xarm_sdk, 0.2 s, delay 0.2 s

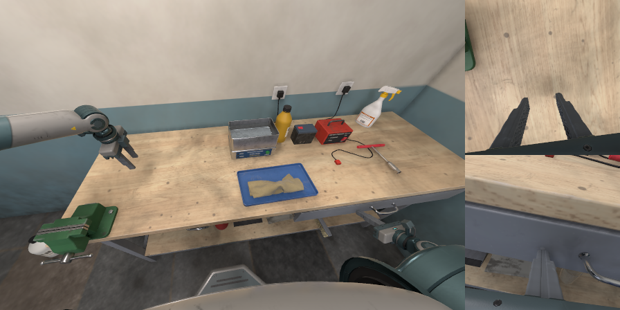R 346 -703 788, 82 5 -57, 7 -100 0, 0. L 643 377 1032, 14 0 -99, 99 0 14, 50. Base. Head -8 48. Camera 131 -11 1581, 66 -9 -75, -14 -99 0
right.set_servo_cartesian([346.1, -703.5, 787.9, 179.6, -55.2, 4.3])
right.set_gripper_position(0)
left.set_servo_cartesian([643.4, 377.4, 1032.2, 171.9, -0.1, 90.2])
left.set_gripper_position(335)
base.move(0.0, 0.0, 0.0)
head.move(-8.0, 48.1)

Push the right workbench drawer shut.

right.set_servo_cartesian([346.8, -703.6, 787.5, 179.6, -55.1, 4.3])
right.set_gripper_position(1)
left.set_servo_cartesian([643.3, 377.3, 1032.2, 171.9, 0.0, 90.2])
base.move(2.7, 0.0, 0.0)
